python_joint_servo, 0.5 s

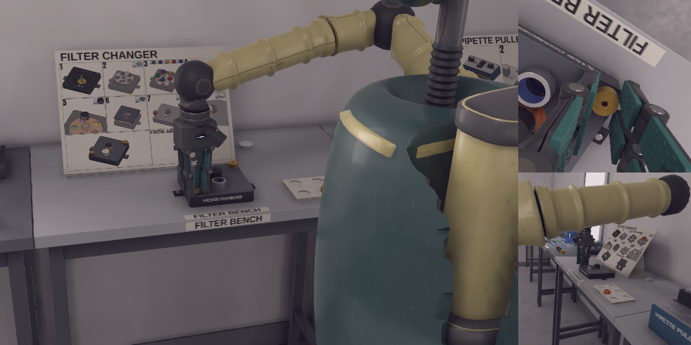R joints 106 19 77 110 102 78 -91, 612 109 55, 1 -1 -100, 2 100 -1, 21. Torso joints 480. Base. Camera -641 756 717, 76 -50 -41, -53 -85 4
arm.servo_j([1.850, 0.333, 1.346, 1.916, 1.772, 1.370, -1.593])
arm.gripper.move(0.021)
torso.move(0.480)
base.move(0.000, 0.000, 0.000)

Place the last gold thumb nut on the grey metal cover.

arm.servo_j([1.923, 0.313, 1.266, 1.914, 1.826, 1.295, -0.585])
arm.gripper.move(0.016)
